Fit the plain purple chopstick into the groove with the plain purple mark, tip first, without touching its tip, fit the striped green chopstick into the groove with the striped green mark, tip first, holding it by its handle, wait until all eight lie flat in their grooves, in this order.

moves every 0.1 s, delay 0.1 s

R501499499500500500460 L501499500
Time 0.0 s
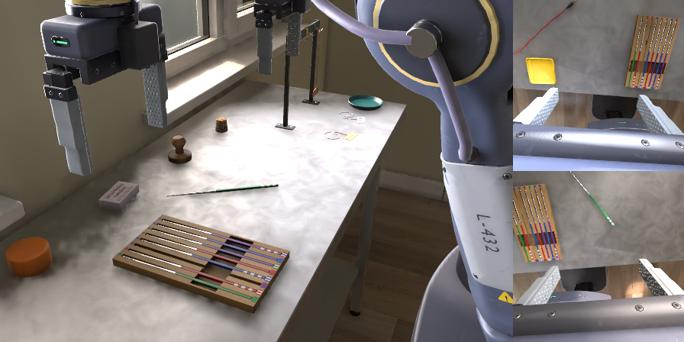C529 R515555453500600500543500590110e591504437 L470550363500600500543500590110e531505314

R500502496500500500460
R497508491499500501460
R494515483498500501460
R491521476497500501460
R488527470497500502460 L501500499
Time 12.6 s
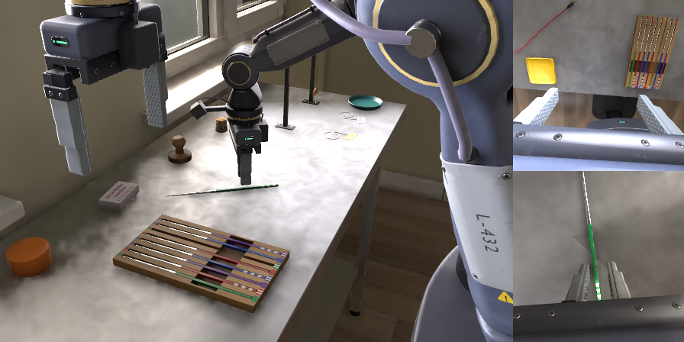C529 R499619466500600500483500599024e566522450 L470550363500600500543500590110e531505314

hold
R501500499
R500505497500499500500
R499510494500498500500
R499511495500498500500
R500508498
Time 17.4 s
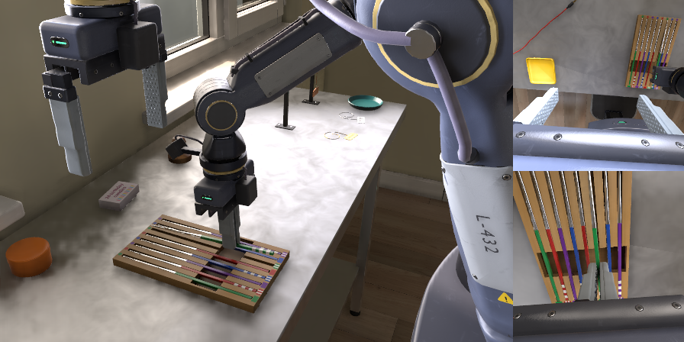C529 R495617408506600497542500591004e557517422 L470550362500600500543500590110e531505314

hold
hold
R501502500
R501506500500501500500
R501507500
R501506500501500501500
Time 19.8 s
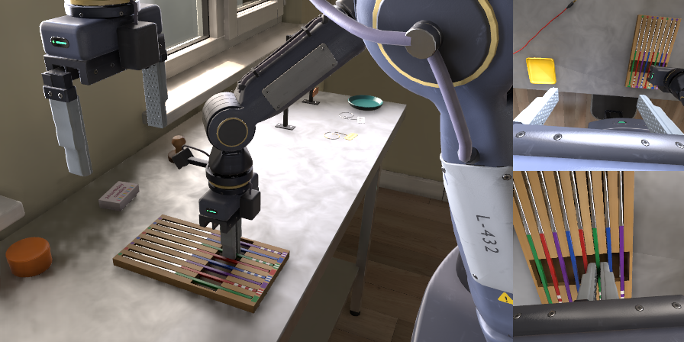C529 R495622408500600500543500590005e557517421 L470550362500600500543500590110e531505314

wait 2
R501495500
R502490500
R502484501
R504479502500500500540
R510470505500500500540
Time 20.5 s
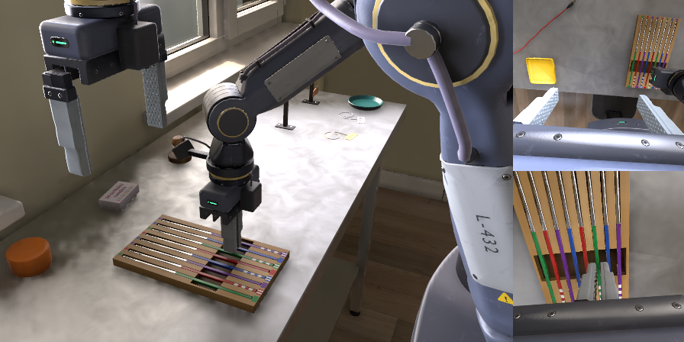C529 R495617409500600500543500590005e559515421 L470550362500600500543500590110e531505314

R517462508500500500540
R525458514500500500540
R530460517500500500540
R530467517500500500540
R526475514500500500540
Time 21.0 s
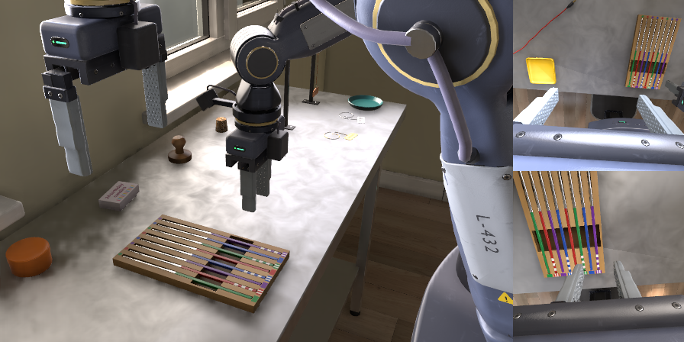C529 R506598415500600500543501590045e574506425 L470550362500600500543500590110e531505314

R519483511500500499540
R514488508500500499540
R508494504500500499535
hold
hold
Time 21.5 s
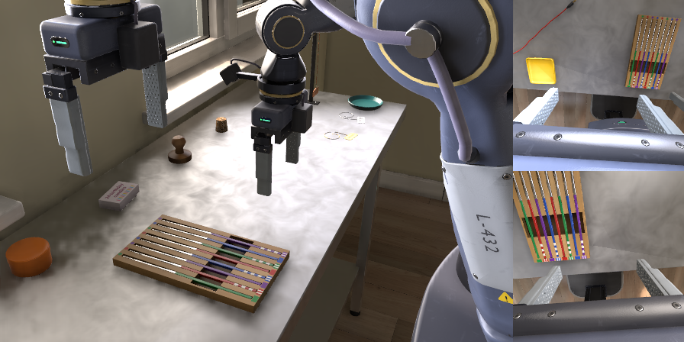C529 R514591419500600499543500590110e586503429 L470550363500600500543500590110e531505314

hold
hold
hold
hold
hold
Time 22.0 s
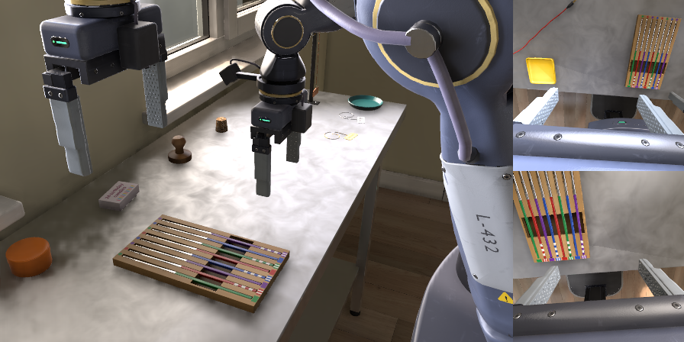C529 R514591419501600499543500590110e585503429 L470550363500600500544500590110e531505314

hold
hold
hold
hold
hold
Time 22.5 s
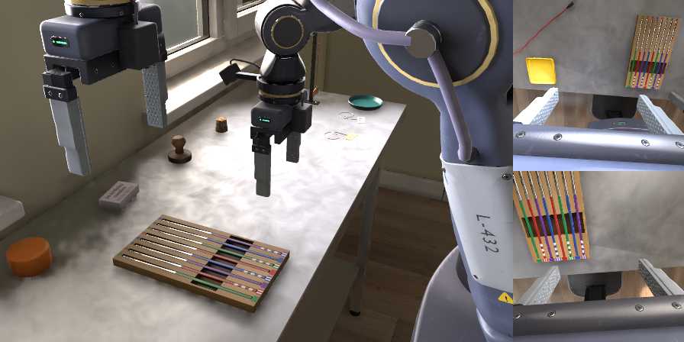C529 R514591419501600499543500590110e585503429 L470550363500600500544500590110e531505314

hold
hold
hold
hold
hold
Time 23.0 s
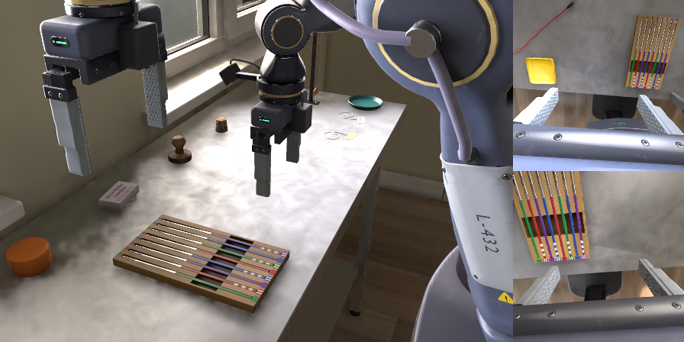C529 R514591419501600499543500590110e585503429 L470550363500600500544500590110e531505314

hold
hold
hold
hold
hold
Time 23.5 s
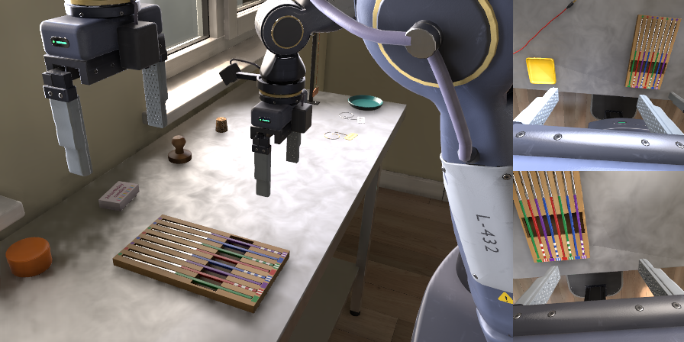C529 R514591419501600499543500590110e585503429 L470550363500600500543500590110e531505314

hold
hold
hold
hold
hold
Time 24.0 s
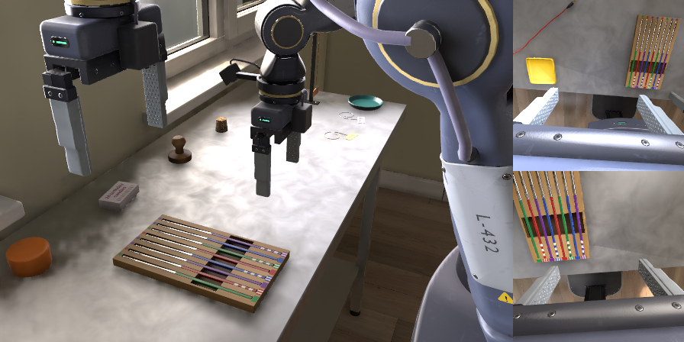C529 R514591419501600499543500590110e585503429 L470550363500600500543500590110e531505314

done
